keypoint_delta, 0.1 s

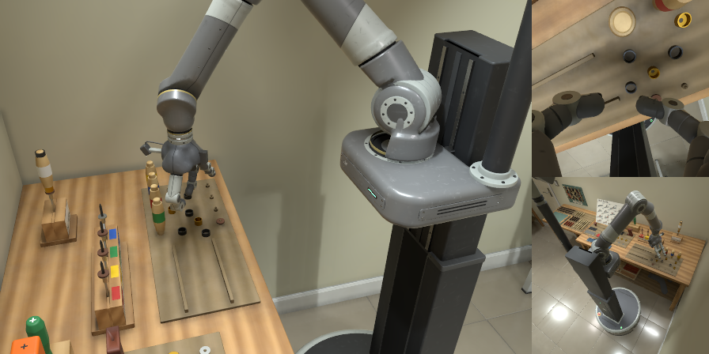R -199 738 1053, -1 100 0, 23 0 97, 33, tips 0 -29 158, 30 125 157, 0 27 161, -30 124 157. Base. Camera 1721, 1 54 84, 100 -1 0

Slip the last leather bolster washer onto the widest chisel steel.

R533525527502501495499500505t500500500i500500500m500500500r500500500 B500500500
